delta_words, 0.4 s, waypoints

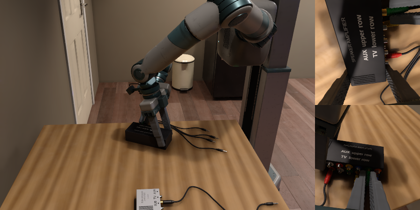R -50 589 1011, -27 65 -71, -93 1 36, 9. L 30 600 913, 28 95 -11, 37 0 93, 70. Camera 632, 0 46 89, 100 0 0

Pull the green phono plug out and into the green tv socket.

R right 3 away 6 tipaway 1 cw 1 close 9 L left 1 down 1 near 2 ccw 2 tipleft 1 close 10
